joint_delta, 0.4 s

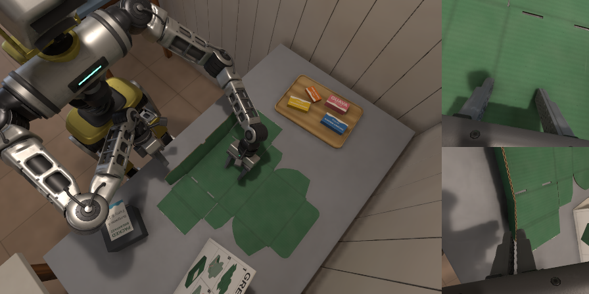R joints 75 9 -112 130 39 -103 39, 296 -22 112, 53 -5 -85, 84 -8 53, 6. L joints 46 29 -55 68 79 -73 -72, 497 125 18, -4 -48 -88, -100 10 0, 59. Torso joints 468. Base. Camera 626 -119 926, -23 30 -92, 79 61 0

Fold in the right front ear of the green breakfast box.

R484530503469516566462502 L492495493491492509494501 T499
